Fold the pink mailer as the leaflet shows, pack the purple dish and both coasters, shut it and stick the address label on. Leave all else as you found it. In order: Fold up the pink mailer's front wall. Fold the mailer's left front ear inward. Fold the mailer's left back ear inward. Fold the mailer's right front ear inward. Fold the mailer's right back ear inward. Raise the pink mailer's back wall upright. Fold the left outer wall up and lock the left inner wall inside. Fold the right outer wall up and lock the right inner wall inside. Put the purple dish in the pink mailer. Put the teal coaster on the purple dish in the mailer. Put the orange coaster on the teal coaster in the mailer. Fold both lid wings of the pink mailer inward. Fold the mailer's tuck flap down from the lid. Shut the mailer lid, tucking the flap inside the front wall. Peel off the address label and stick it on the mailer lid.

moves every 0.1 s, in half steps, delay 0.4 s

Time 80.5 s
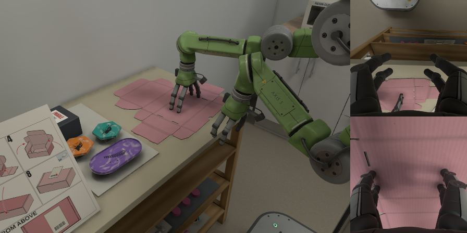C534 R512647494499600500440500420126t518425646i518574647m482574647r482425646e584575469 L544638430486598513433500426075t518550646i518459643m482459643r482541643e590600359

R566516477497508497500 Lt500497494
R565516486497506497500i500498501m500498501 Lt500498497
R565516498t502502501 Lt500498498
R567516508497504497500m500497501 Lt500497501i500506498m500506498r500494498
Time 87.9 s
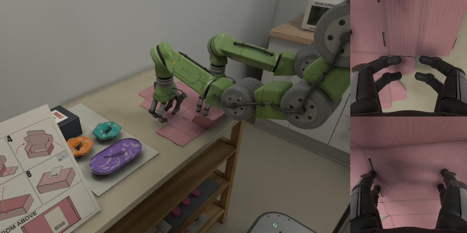C534 R541647488499600501431500427126t519426646i518574646m482574646r482426647e613588460 L492647465504600507436508424039t518530634i518475631m482475631r482525631e545591408

hold
hold
L499502501
hold
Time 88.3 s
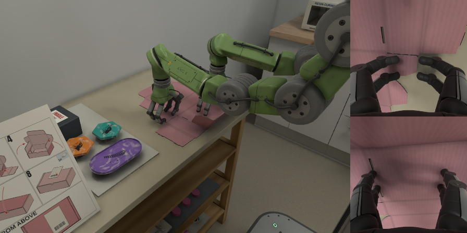C534 R541647488499600501431500427126t518426647i518574646m482574646r482426646e613588460 L491649466506600506436508424038t518527631i518474631m482473630r482527630e543590410

Ri500491503
L501500501
Rm500499501
Rt500504501 L502502504
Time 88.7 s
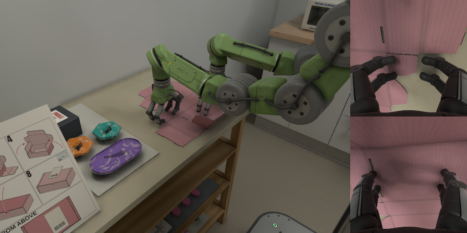C534 R541647488500600501431500427126t518426647i518574646m482574646r482426646e612588460 L491649466505600506436508424046t518531631i518469630m482469631r482531631e543590410

Ri500491504 L502510507
L502516513
L506510517
L510504515
L509504508
Rm500498501 L507500507501500499500
Ri500491503 L506490505t500497500r500499500
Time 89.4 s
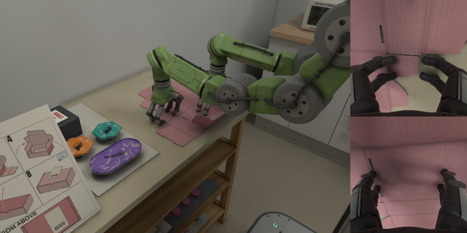C534 R541647488499600500431500427126t519426646i518574647m482574647r482426646e613588460 L491651468505600506435508424046t518531631i518469630m482469631r482531630e543590410

Rt499504502r500503502 L507478507
L507472510t500495499r500497499
Rm500499500 L512470514t500496500i500501500m500501500r500498500e503494503
L515470516503500497500t500495499i500505499m500505499r500494499e503494503
